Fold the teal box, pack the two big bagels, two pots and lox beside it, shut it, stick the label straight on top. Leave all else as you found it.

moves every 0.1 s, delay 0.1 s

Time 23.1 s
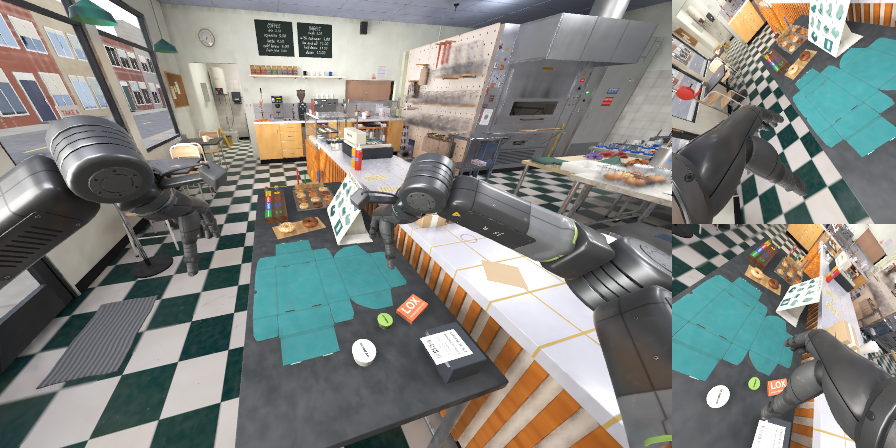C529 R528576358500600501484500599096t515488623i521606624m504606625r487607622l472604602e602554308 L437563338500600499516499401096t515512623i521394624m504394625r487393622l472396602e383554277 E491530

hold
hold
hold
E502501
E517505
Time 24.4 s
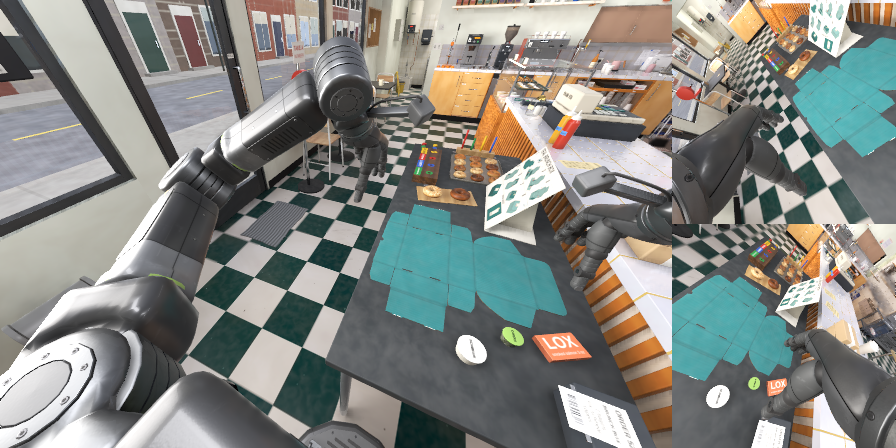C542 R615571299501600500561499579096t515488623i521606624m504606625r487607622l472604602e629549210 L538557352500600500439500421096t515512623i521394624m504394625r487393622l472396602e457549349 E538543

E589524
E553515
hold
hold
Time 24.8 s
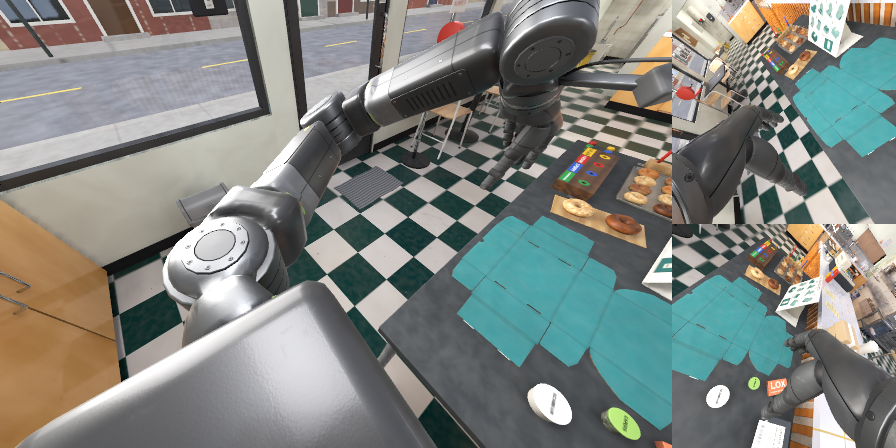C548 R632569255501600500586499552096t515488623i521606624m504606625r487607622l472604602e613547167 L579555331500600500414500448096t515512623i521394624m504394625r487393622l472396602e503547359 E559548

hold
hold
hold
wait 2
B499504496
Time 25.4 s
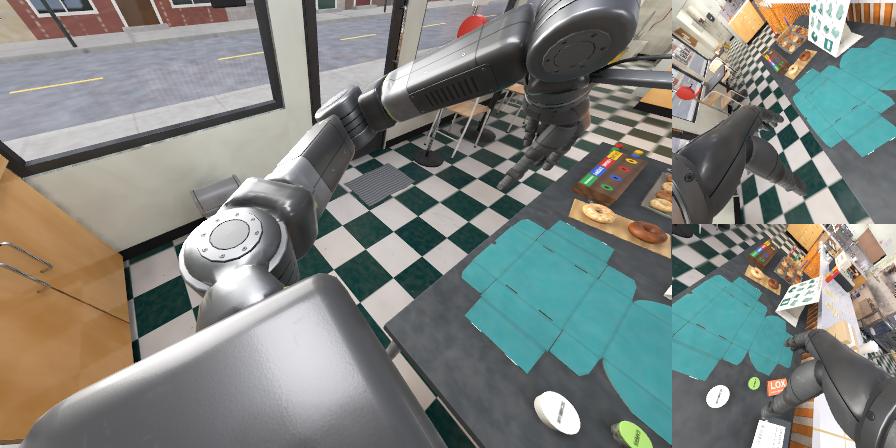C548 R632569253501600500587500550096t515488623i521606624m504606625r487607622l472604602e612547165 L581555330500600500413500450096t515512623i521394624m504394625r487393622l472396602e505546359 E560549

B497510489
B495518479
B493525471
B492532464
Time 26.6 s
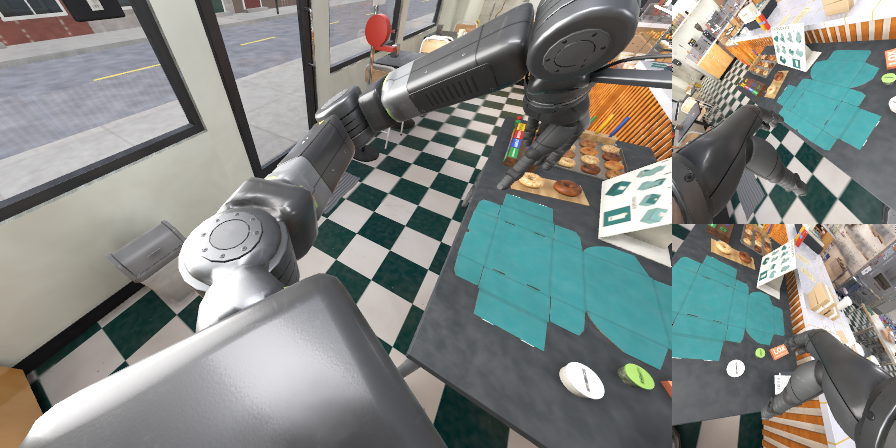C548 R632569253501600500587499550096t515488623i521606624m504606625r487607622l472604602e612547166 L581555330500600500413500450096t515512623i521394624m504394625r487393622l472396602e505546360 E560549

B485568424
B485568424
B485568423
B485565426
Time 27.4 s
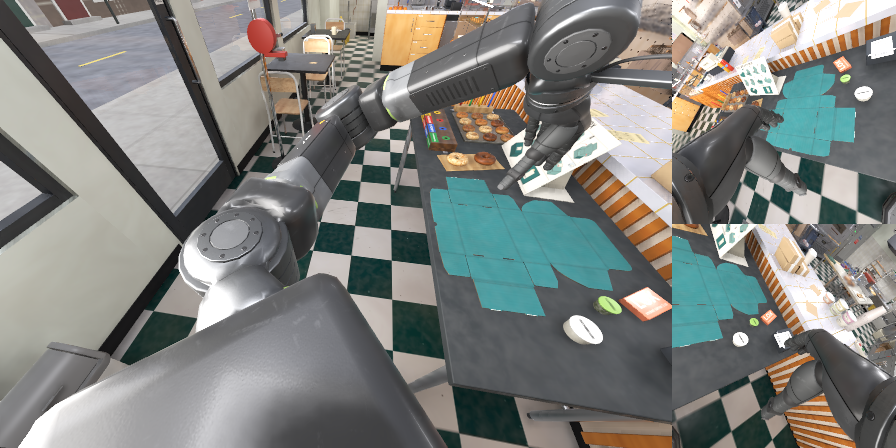C548 R633569253501600500587499550096t515488623i521606624m504606625r487607622l472604602e613547165 L582555330500600500413500450096t515512623i521394624m504394625r487393622l472396602e506546359 E560549

B489546448
B490541454
B491535460
B493528468
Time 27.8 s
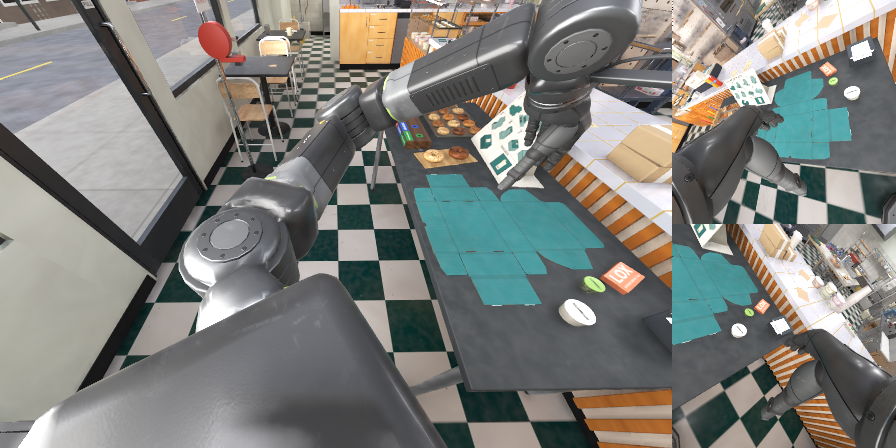C548 R633569252501600500587499550096t515488623i521606624m504606625r487607622l472604602e612547164 L582555330500600500413500450096t515512623i521394624m504394625r487393622l472396602e506546358 E560549

B494520477
B496513485
B498506493
B500504497
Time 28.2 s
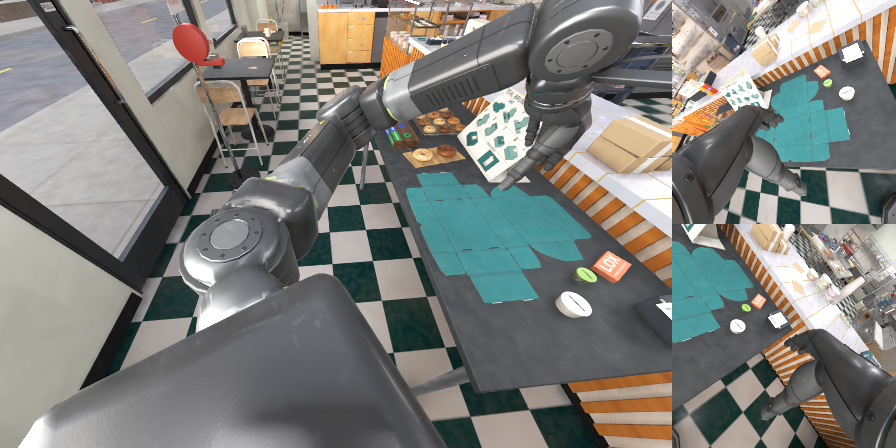C548 R633569252501600500587499550096t515488623i521606624m504606625r487607622l472604602e613547164 L582555330500600500413500450096t515512623i521394624m504394625r487393622l472396602e506546358 E560549

B502507497
B504514495
B506521492
B507528489
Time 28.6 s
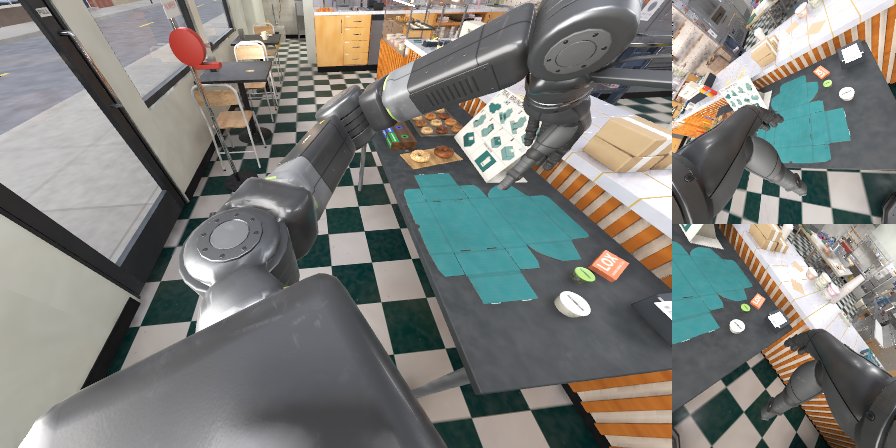C548 R632569253500600500587499550096t515488623i521606624m504606625r487607622l472604602e611547167 L581555331499600500413500450096t515512623i521394624m504394625r487393622l472396602e504547361 E560549

B509534487
B510539485
B512544483
B513549480
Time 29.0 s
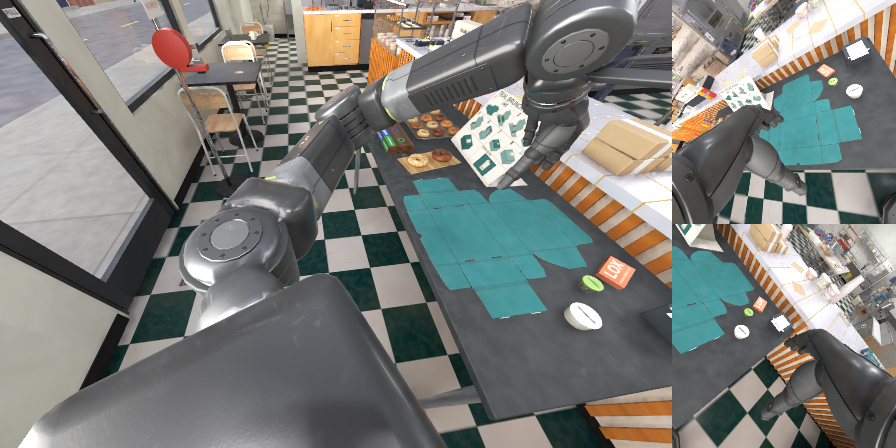C548 R632569253501600500587499550096t515488623i521606624m504606625r487607622l472604602e612547166 L581555330500600500413500450096t515512623i521394624m504394625r487393622l472396602e505546359 E560549

B515553478
B515556477
B516560477
B517564475
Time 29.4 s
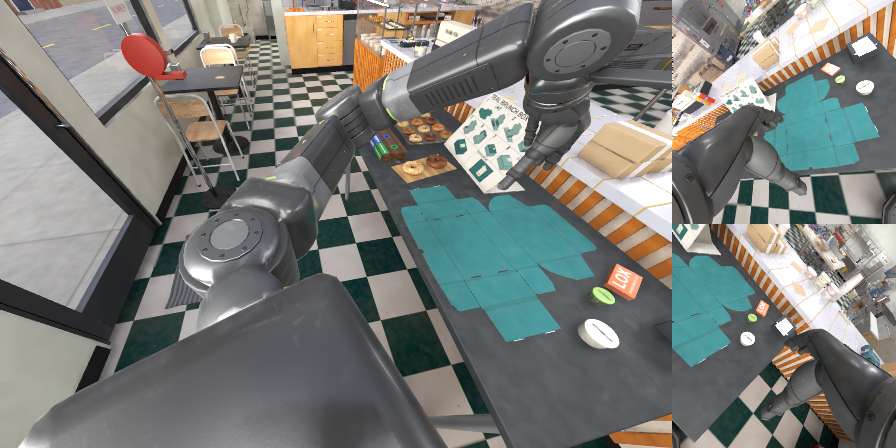C548 R632569253501600500587499550096t515488623i521606624m504606625r487607622l472604602e612547166 L581555330500600500413500450096t515512623i521394624m504394625r487393622l472396602e505546359 E560549

B518565474
B519566473
B519568473
B519568473
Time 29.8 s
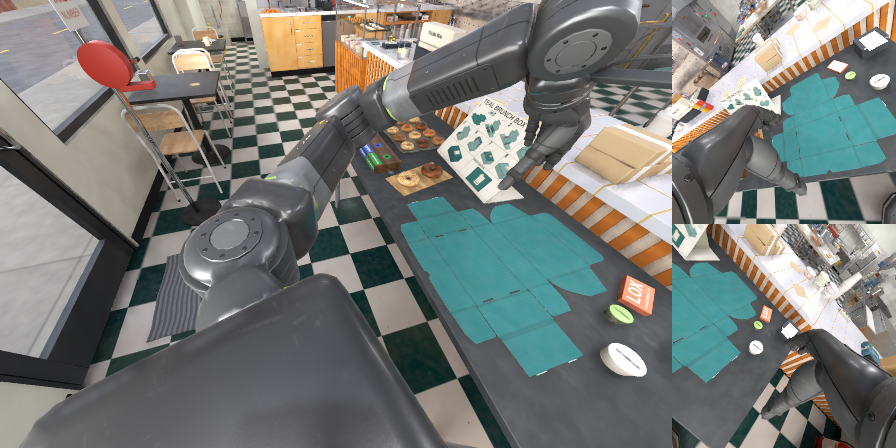C548 R632569253501600500587499550096t515488623i521606624m504606625r487607622l472604602e612547165 L581555330500600500413500450096t515512623i521394624m504394625r487393622l472396602e506546359 E560549

B519568473
B519566474
B518564475
B517561476
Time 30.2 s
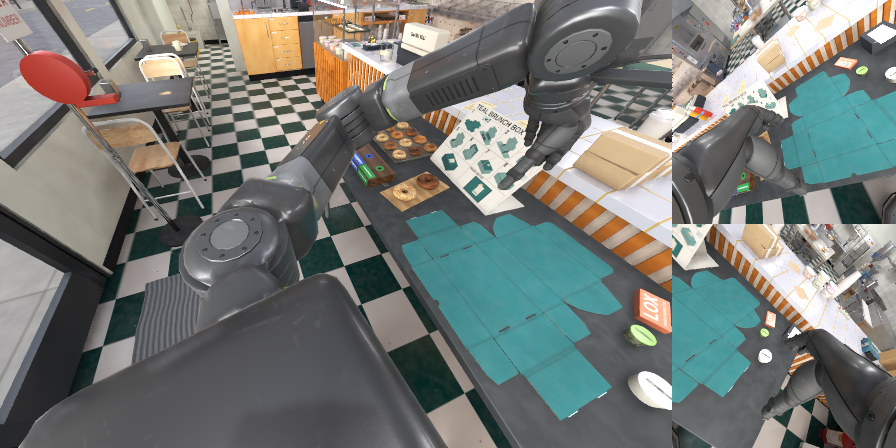C548 R633569253501600500587500550096t515488623i521606624m504606625r487607622l472604602e612547164 L581555330500600500413500450096t515512623i521394624m504394625r487393622l472396602e506546358 E560549

B516559476
B515555478
B514552479
B513548481
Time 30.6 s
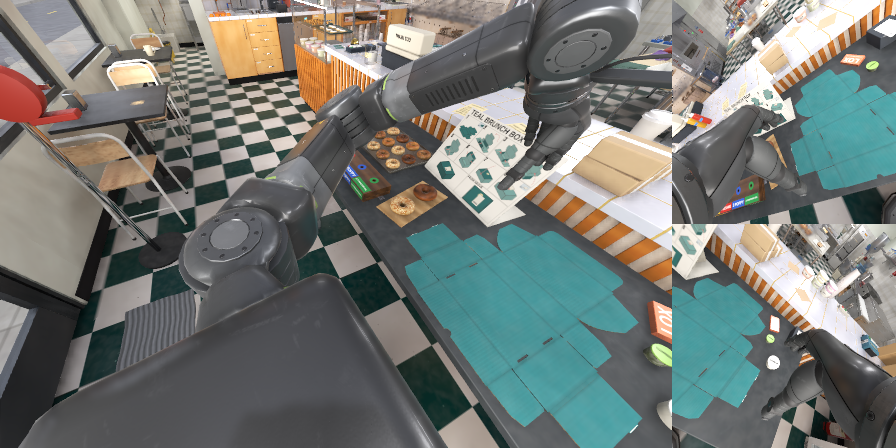C548 R632569252501600500587499550096t515488623i521606624m504606625r487607622l472604602e612547165 L581555330500600500413500450096t515512623i521394624m504394625r487393622l472396602e505546358 E560549

B511542483
B510538485
B508531488
B507525490
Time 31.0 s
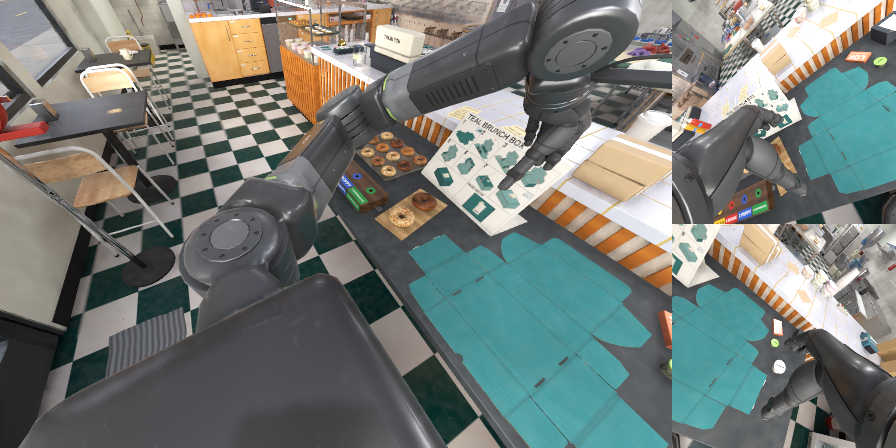C548 R632569252501600500587499550096t515488623i521606624m504606625r487607622l472604602e612547164 L581555330500600500413500450096t515512623i521394624m504394625r487393622l472396602e506546358 E560549

B505519492
B503513495
B501506498
hold
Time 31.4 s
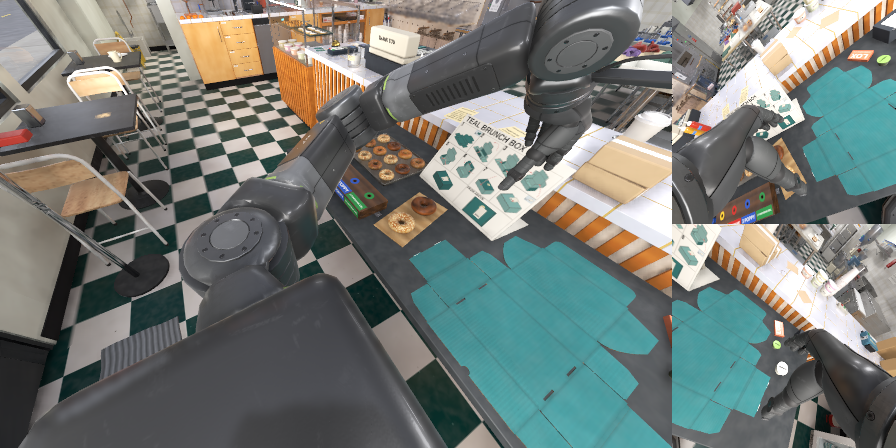C548 R632569252501600500587500550096t515488623i521606624m504606625r487607622l472604602e612547164 L581555330500600500413500450096t515512623i521394624m504394625r487393622l472396602e506546358 E560549

hold
hold
hold
hold
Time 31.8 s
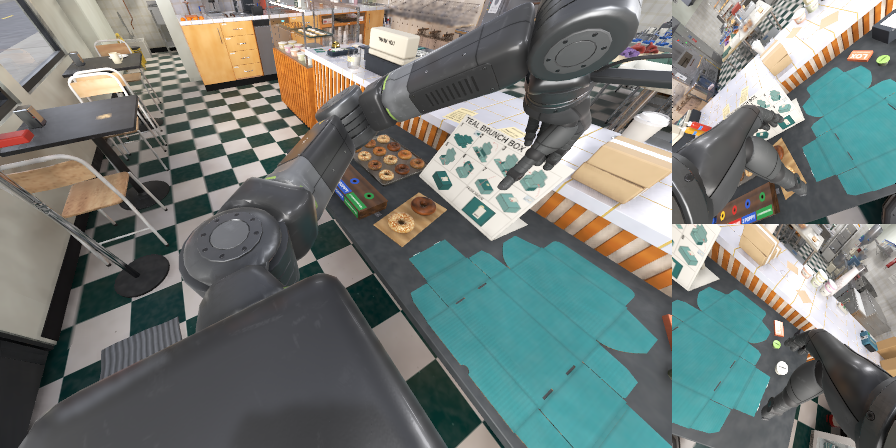C548 R632569253501600500587499550096t515488623i521606624m504606625r487607622l472604602e612547165 L581555330500600500413500450096t515512623i521394624m504394625r487393622l472396602e505546359 E560549

hold
hold
hold
hold
E490500
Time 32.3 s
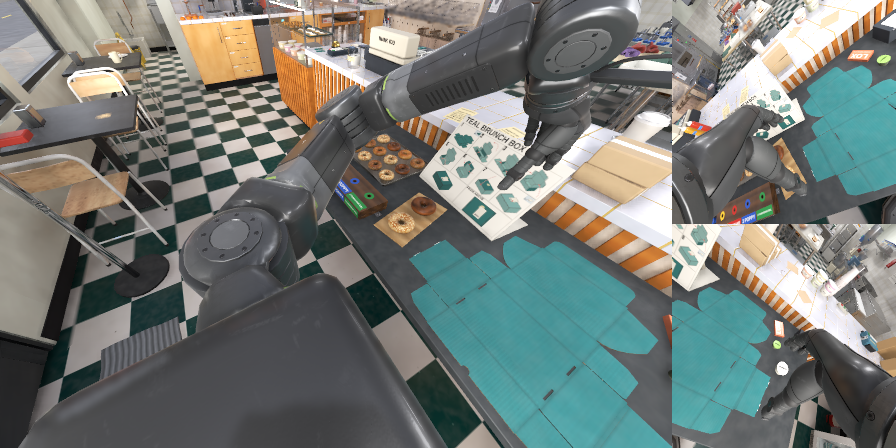C548 R632569253501600500587499550096t515488623i521606624m504606625r487607622l472604602e612547165 L581555330500600500413500450096t515512623i521394624m504394625r487393622l472396602e505546359 E560549

E466501
E433502
E401504
E375505
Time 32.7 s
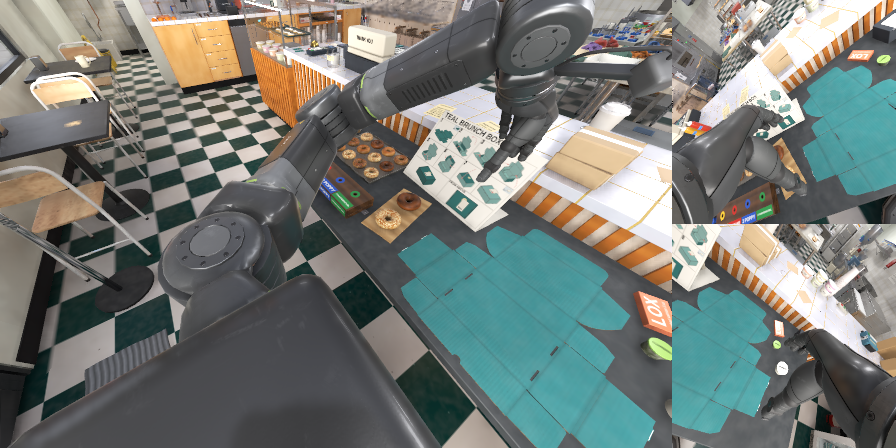C549 R627569274501600500577499564096t515488623i521606624m504606625r487607622l472604602e621547184 L564555342500600500423500436096t515512623i521394624m504394625r487393622l472396602e484546358 E551549

E360506
E357506
E369505
E393504
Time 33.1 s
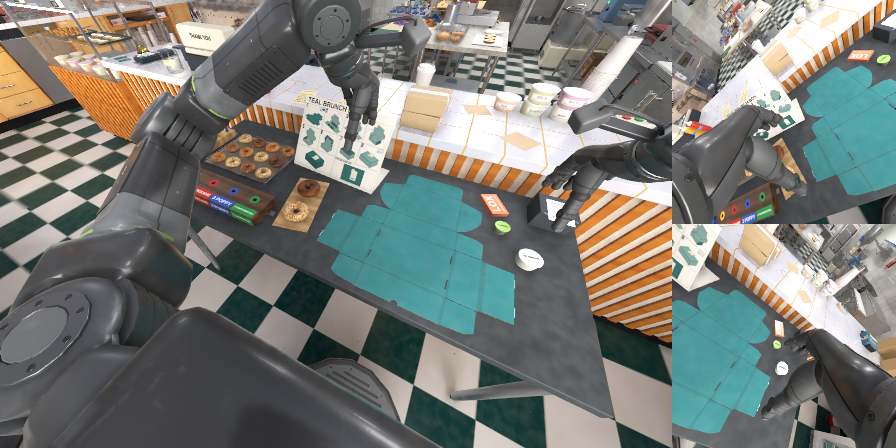C550 R583568337501600500530500596096t515488623i521606624m504606625r487607622l472604602e628546259 L493555359500600500471500404096t515512623i521394624m504394625r487393622l472396602e418546328 E517550

E427503
hold
hold
hold
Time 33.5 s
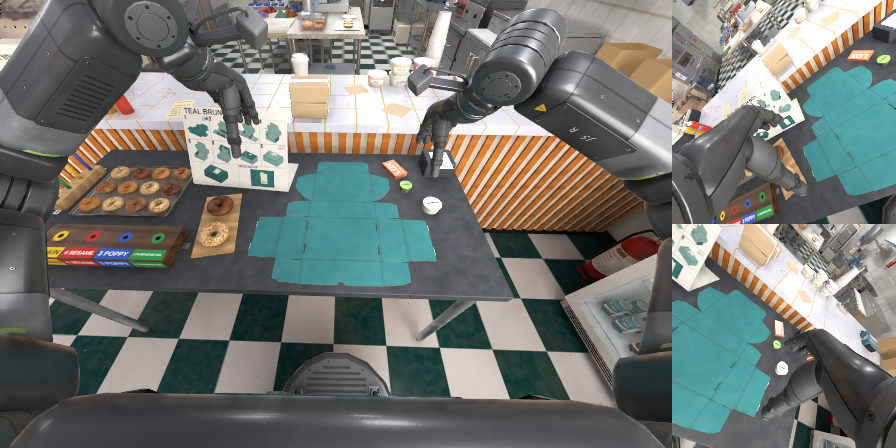C551 R547568357500600501499499600096t515488623i521606624m504606625r487607622l472604602e613546297 L454554350500600500501500400096t515512623i521394624m504394625r487393622l472396602e392546298 E499551

hold
hold
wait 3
R498501499500500501500
R495504498499501504500
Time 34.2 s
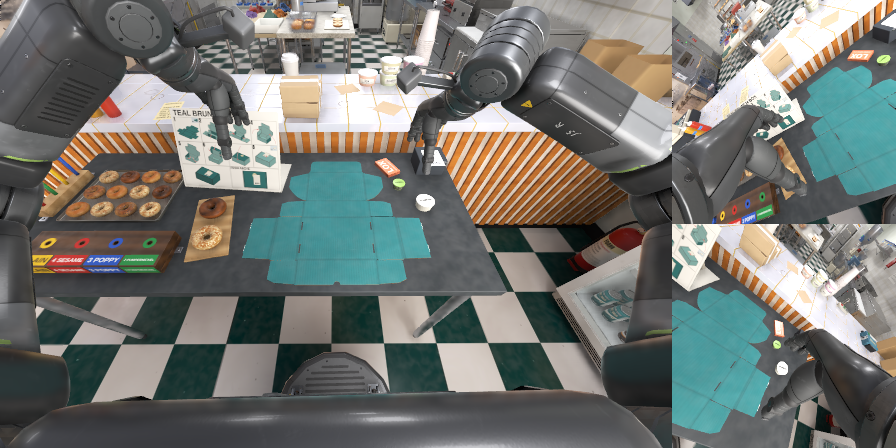C551 R545568358500600500498500600096t515488623i521606624m504606625r487607622l472604602e612546298 L453554350500600500502500400096t515512623i521394624m504394625r487393622l472396602e391546297 E499551

R490508497498502507500
R487512497497503510500e500507500
R483515496496504512500e500507500
R480518494495506515500e501508499
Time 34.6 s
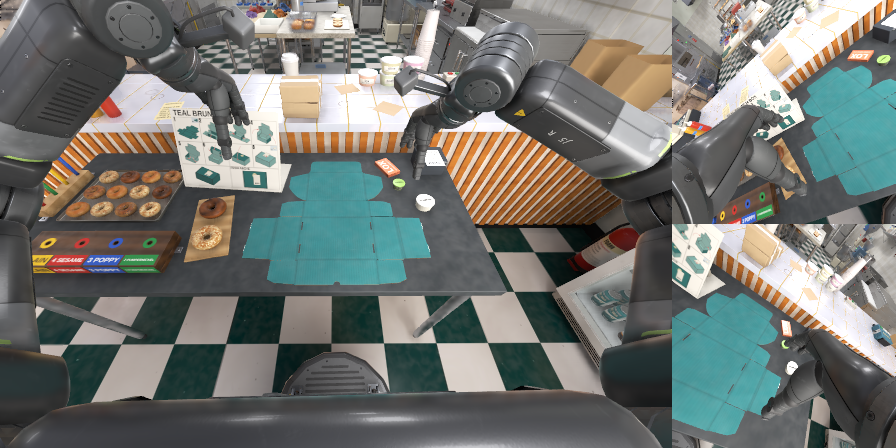C551 R540573357488599497501503600096t515488623i521606624m504606625r487607622l472604602e613549298 L453554350500600500502500400096t515512623i521394624m504394625r487393622l472396602e391546297 E499551

R476521492493507518500e501512499
R473523490491509521500e502514498
R471523487489510523500e502515497
R469524485486512526500e502517496
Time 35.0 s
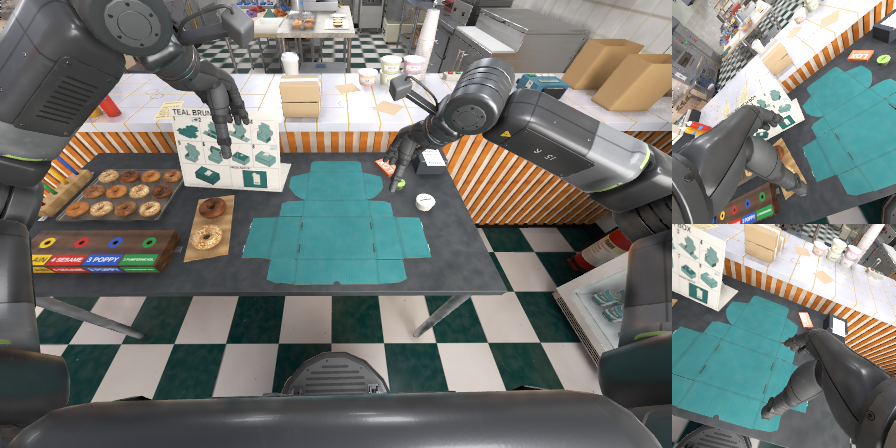C551 R528582353460591488510517598096t515488623i521606624m504606625r487607622l472604602e613554297 L453554350500600500502500400096t515512623i521394624m504394625r487393622l472396602e391545297 E499551

R467524483483514528500e503519495
R466524480480516529500e502520495
R466521478477517530500e502521494
R468519477473519531500e502521493
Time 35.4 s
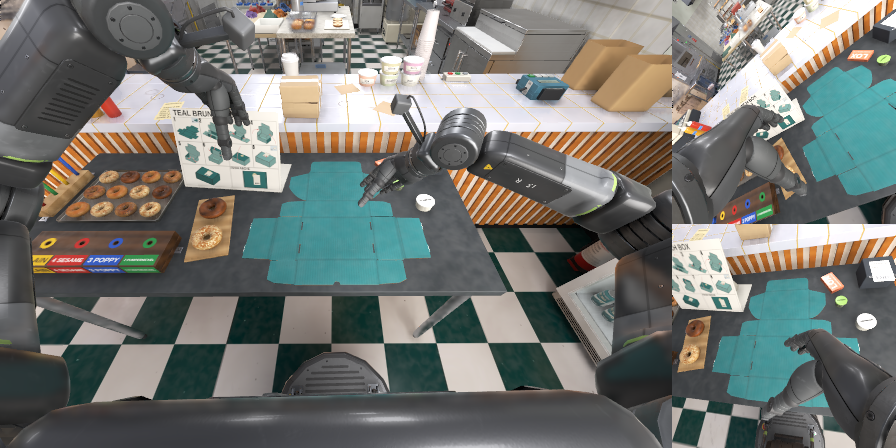C551 R513591345425563479517548586096t515488623i521606624m504606625r487607622l472604602e614562295 L453555350500600500503500400096t515512623i521394624m504394625r487393622l472396602e391546297 E499551

R470518477469521531500e502522492
R472516477465523531500e504522490
R475514477462524532500e503522489
R479513477459524531500e503523487
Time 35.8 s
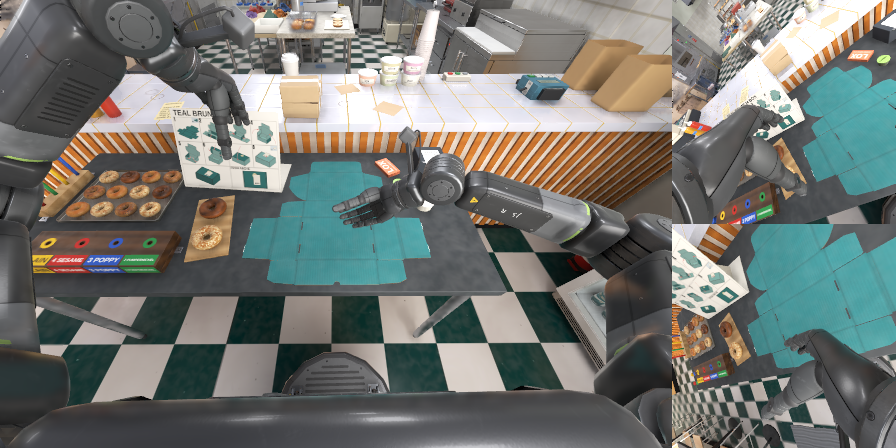C551 R501596336402516488508587549096t515488623i521606624m504606625r487607622l472604602e615570292 L453554350500600500502500400096t515512623i521394624m504394625r487393622l472396602e391546297 E499551

R483512479455525531500e503523486
R487512481452525530500e503522485
R491514482450525529500e503521484
R495514483448524529500e503520483
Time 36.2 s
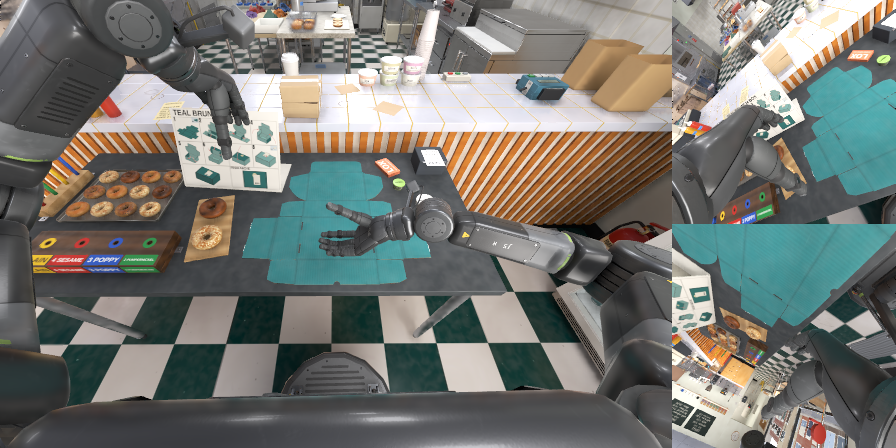C551 R495600330406478526475596488096t515488623i521606624m504606625r487607622l472604602e616579286 L453554350500600500502500400096t515512623i521394624m504394625r487393622l472396602e391546297 E499551

R498516484446524528500
R501518485446523527500
R504520485447522527500
R507522484447522527500e502518479
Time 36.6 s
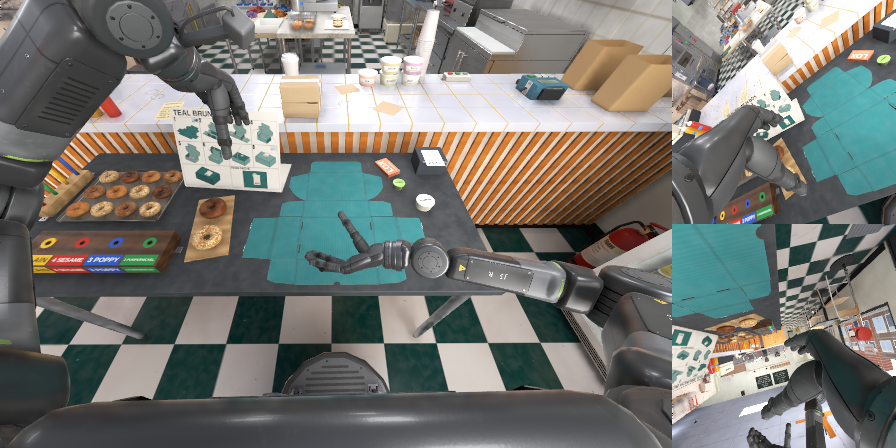C551 R496607326431484570433550445096t515488623i521606624m504606625r487607622l472604602e617587279 L453554350500600500502500400096t515512623i521394624m504394625r487393622l472396602e391546297 E499551

R508523484448522527500e502516480
R509523483450521526500e502513481
R510524482452520526500e502513480
R512523482455520525500e503511481
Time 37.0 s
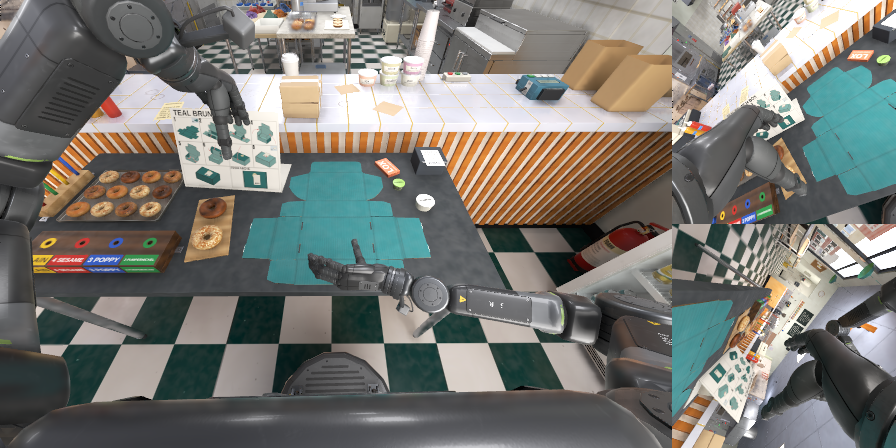C551 R501619321454521586411483457096t515488623i521606624m504606625r487607622l472604602e618592271 L453554350500600500502500400096t515512623i521394624m504394625r487393622l472396602e391546297 E499551

R512523482458520524500e502510482
R513522482461519522500e502508483
R513521482465518521500e502506483
R512520482468518519500e502506484
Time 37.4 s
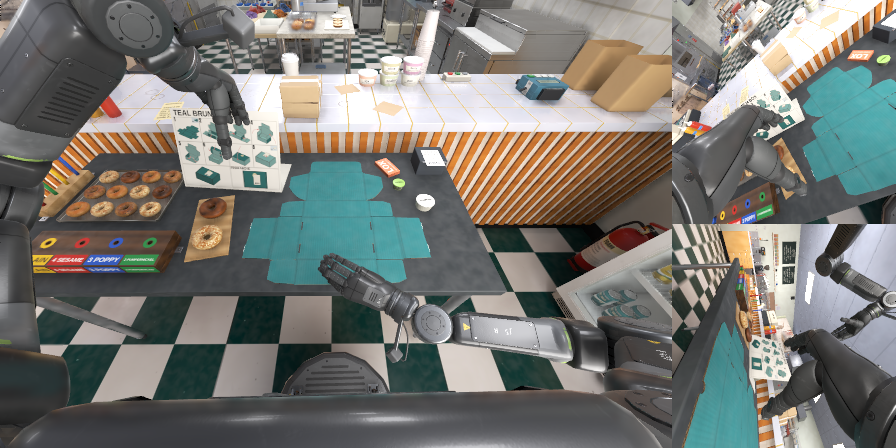C551 R506629313464555576418443503096t515488623i521606624m504606625r487607622l472604602e619596264 L453554350500600500502500400096t515512623i521394624m504394625r487393622l472396602e391546297 E499551

R511518483471517517500e501505486
R511516484474516516500e501505488
R510514485478514514500e501503489
R509512487482513512500e501503491
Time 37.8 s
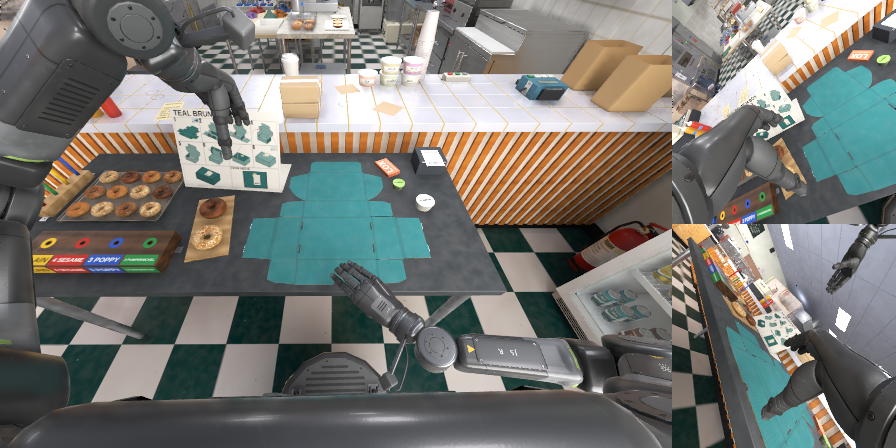C551 R511637306465572559437435542096t515488623i521606624m504606625r487607622l472604602e619597259 L453554350500600500503500400096t515512623i521394624m504394625r487393622l472396602e391546297 E499551

R508509489485511509500e501502492
R507507491488509507500e501502494
R505505493491507505500e501501495
R503504495495504503500
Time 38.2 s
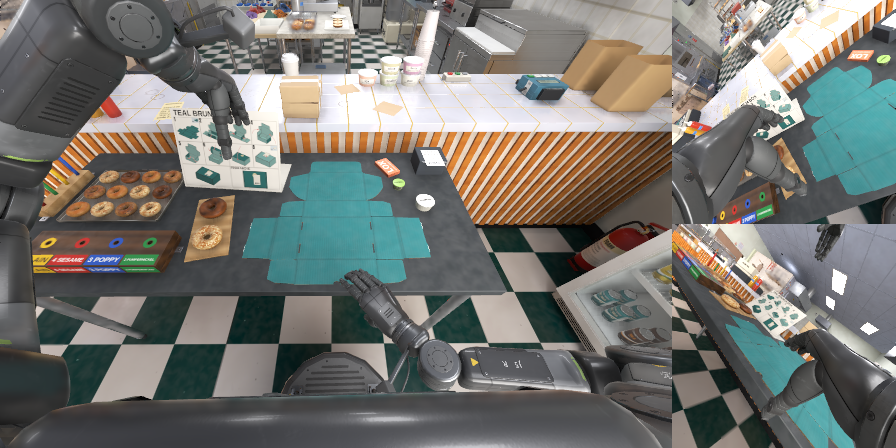C551 R514640302464578551451438561096t515488623i521606624m504606625r487607622l472604602e620598256 L453554350500600500502500400096t515512623i521394624m504394625r487393622l472396602e391546298 E499551

hold
hold
R500499500500500500500
hold
R500499500
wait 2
Rt500506501i500494501m500494500r500494500l500496502 L507514504500505500500
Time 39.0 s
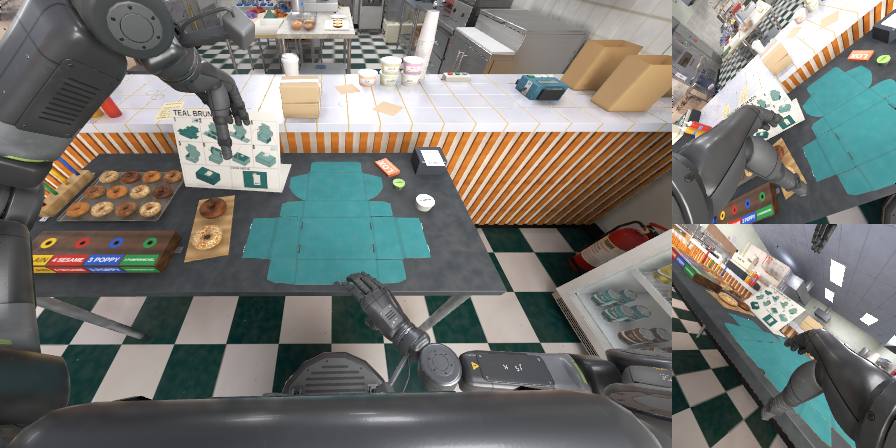C551 R514641302463579550453438563096t515488623i521606624m504606625r487607622l472604602e620598255 L453554350500600500502500400096t515512623i521394624m504394625r487393622l472396602e391546298 E499551

Rt500511501i500489501m500488500r500488500l500491504 L518538511500512500500
Rt500511501i500488501m500488500r500488500 L527557517500518500500
Rt500512500i500488500m500488500r500488500 L529562519500520500500
Rt500512500i500489500m500488500r500488500l501494503 L529561518500520500500
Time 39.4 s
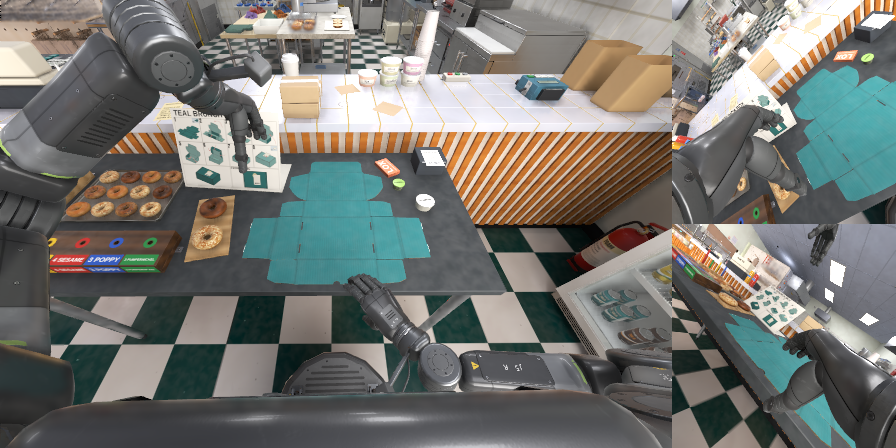C551 R514641302464579550453438563080t515499624i521593626m504594625r488595622l472596606e620598256 L460570355500600499485499401096t515512623i521394624m504394625r487393622l472396602e393557299 E499551

Rt500512500i500489500m500488500r500488500l501490503 L529561518501520500500
Rt500513500i500489500m500488500r500488500l501485502 L529561518501520499500e513530503
Rt500511500i500489500m500488500r500488500l500486501 L529562518501520499500e515527504
Rt500510500i500495500m500495500r500495500l500489500 L530562518501520499500
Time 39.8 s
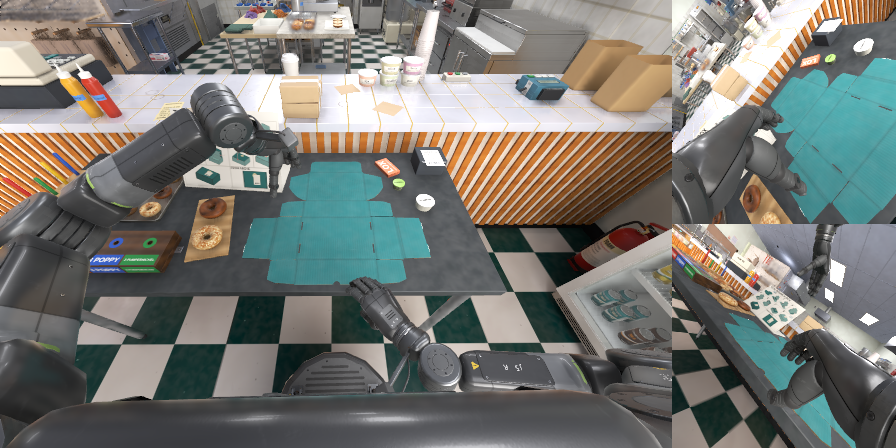C551 R514641302464579550453438563050t515514624i521579626m504579625r488579622l473582609e620598255 L472595362500600499458499409096t515512623i521394624m504394625r487393622l472396602e398569300 E499551

Rt500502500i500495500m500495500r500495500l500495500 L530562518501520500500
Rt500502500m500497500l500497500 L530562518500520500500
Rt500503499i500496499m500498499 L529562518500520500500
Rt501515497i500492498m500496499 L529562519501520499500
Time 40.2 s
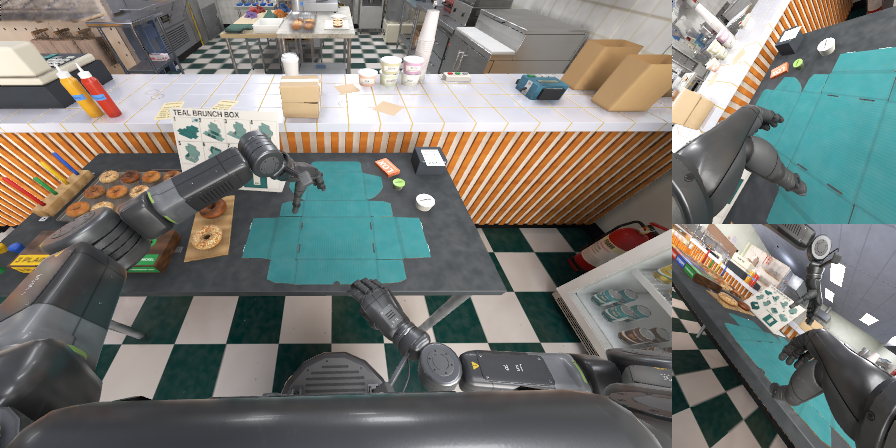C551 R514641302464579550453438563038t515520624i521573626m504573625r488573622l473575609e620598255 L484620370499600499435499424096t515512623i521394624m504394625r487393622l472396602e409579303 E499551

Rt500502500i500498500m500499500 L529561519501520499500
Rt500508499i500496500m500497500 L526558517501518499500
Rt499493502i500504501m500501501 L522552514501515500500
Rt500495501 L515542509501510500500
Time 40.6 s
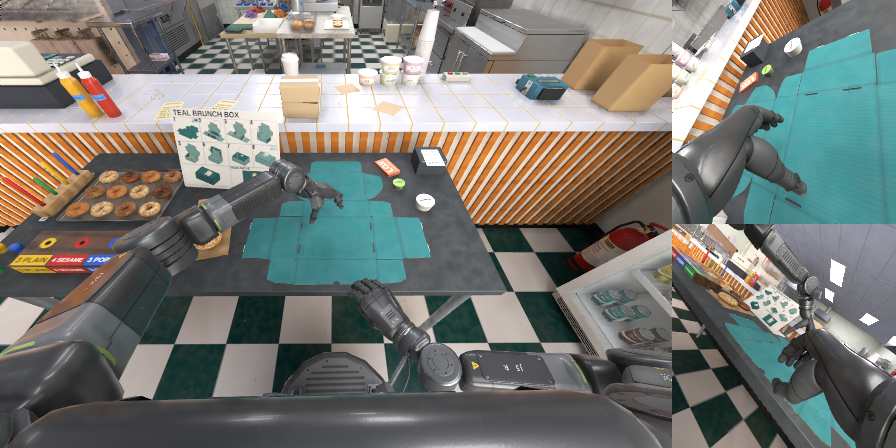C551 R514641302464579550453439563026t515528623i521568625m504570625r488572622l473574609e620598255 L495644377500600499417500444096t515512623i521394624m504394625r487393622l472396602e427587306 E499551

L508531504501505500500
R497507501503499502500m500501500 L502524501
R493519503507497506500t500499500 L499521500
R490529504510496508500 L499514500
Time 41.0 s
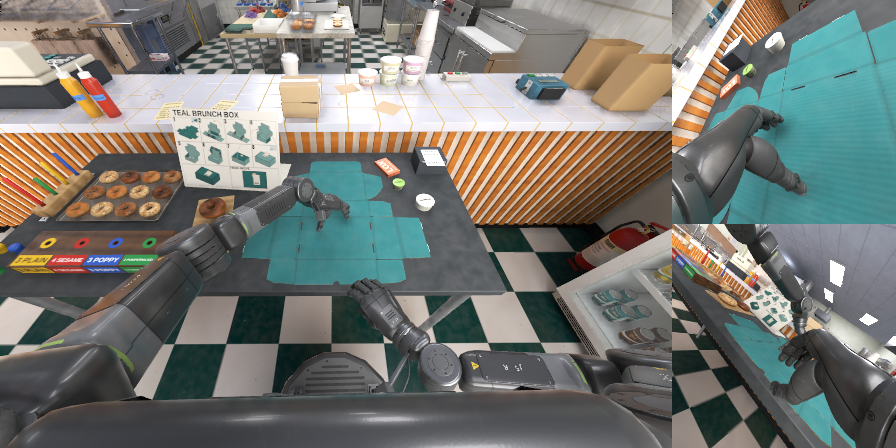C551 R513643302462577551454436561034t515522624i521572625m504572626r488572622l473574609e618600254 L498657379500600500414500449096t515512623i521394624m504394625r487393622l472396602e435591305 E499551

R490532504510496508500e484518501 L498510498500500500500
R492532507508497507500 L498509494m499498501
R495532512505497504500 L498508488m500498501e490501497
R498524511502498502500 L498508482
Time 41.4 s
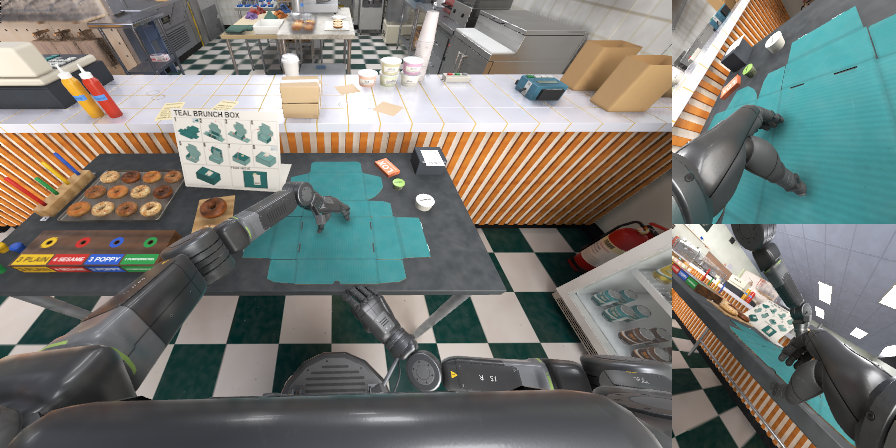C551 R510655305451565558458424550035t515522624i521572625m504572625r488572622l473574609e612607256 L498658379502600502414503449096t514512623i521394624m503394625r487393622l472396602e434592305 E499551

R499512506 L498508478m502499501
L499507476t504501500m503503502
L498507476t505501500
L498507477t506501500m503506502
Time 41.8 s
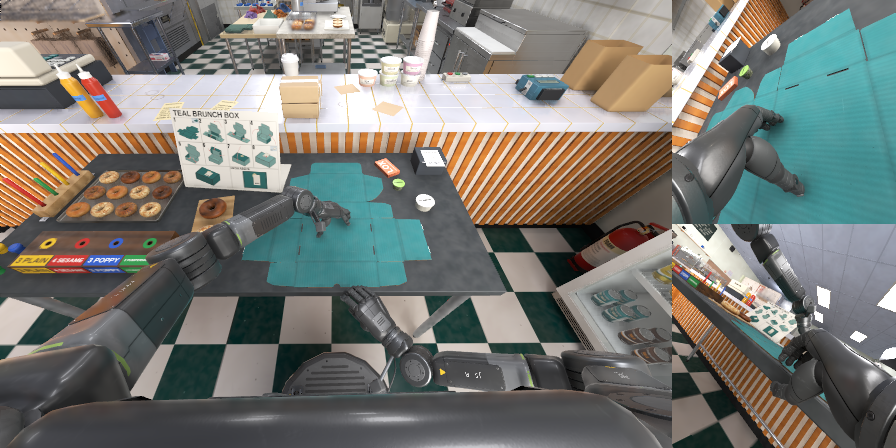C551 R509660307450564558458423549035t515522624i521572625m504572625r488572622l473574609e610608257 L498658372501600502414502449096t513512623i521394624m503389625r487393622l472396602e427594302 E499551

L498507478m502507502
L498507483t505501500m502508502
L498507489m502509502
Lm502510502
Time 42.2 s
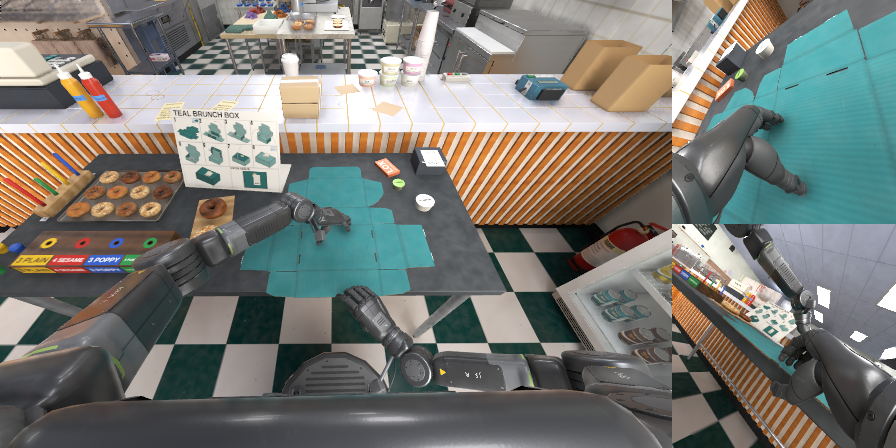C551 R509660307450564558458424549035t515522624i521572625m504572625r488572622l473574609e610608257 L499658366502600502414502449096t516513623i521394624m504390625r487393622l472396602e423595300 E499551

hold
Lm502511502
hold
Lt502499500m502512502
R499499500
Lm501512502
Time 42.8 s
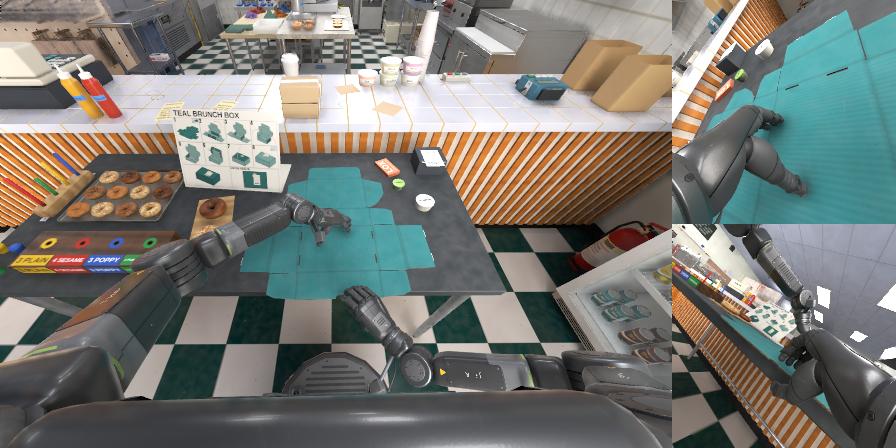C551 R509660307450564558458424549035t515522624i521572625m504572625r488572622l473574609e610608257 L499658366502600502414503449096t516513622i521394624m504392625r487393622l472396602e423595300 E499551

Lt501499501m501512502
Lt501498501
L497508496m501511502
hold
Lt501497501
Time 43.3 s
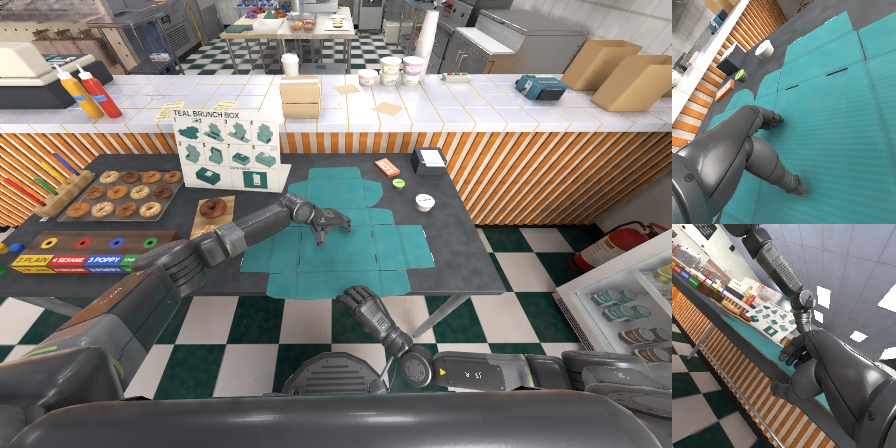C551 R509660307450564558458424549035t515522624i521572625m504572625r488572622l473574609e610608257 L499658366502600502414503449096t516512623i521394624m504396625r487393622l472396602e422595300 E499551

hold
Lm501507502
Lt501497501m501506502
hold
Lt501496501
Lm500505502
hold
Lm500505502
Lm500504502
R500499501 Lt501496500
Lm500504501
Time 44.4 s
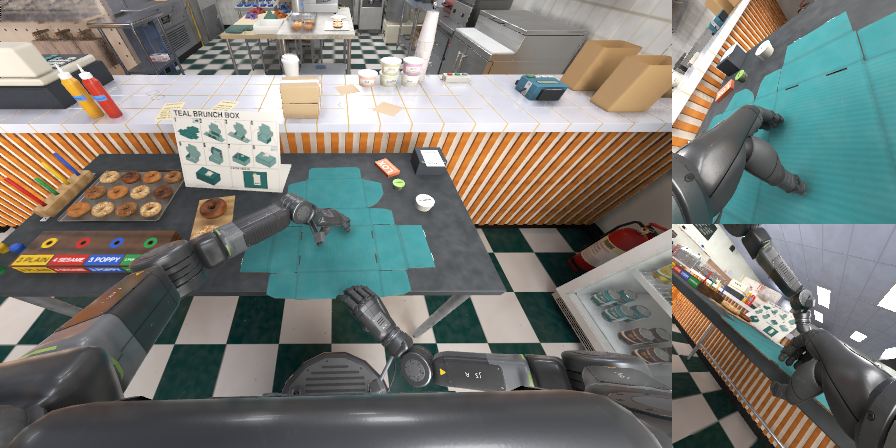C551 R509660307450564558458424549035t515522624i521572625m504572625r488572622l473574609e610608257 L499658366502600502414503449096t515511623i521394624m504395626r487393622l472396602e422595300 E499551

Lt501497500
Lt501496501m500503501
R501501507 Lt501497501
R504502519500499500500 L498510498m501503501
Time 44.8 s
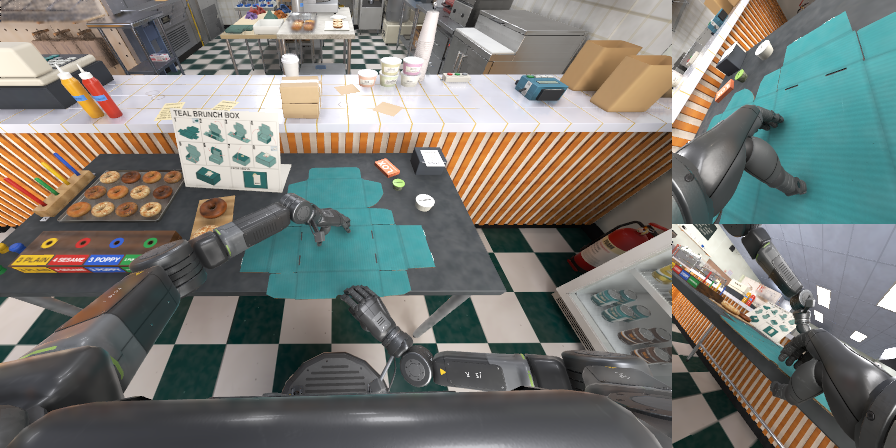C551 R509660308450564558458424549035t515522624i521572625m504572625r488572622l473574609e610608257 L498658365502600502414503449096t515511623i521394624m504395625r487393622l472396602e422595300 E499551

R505498525500498500500
R504490521499498499500
R502480515497499498500 L498510497m500502501
R500473514494501496500 Lt500496501
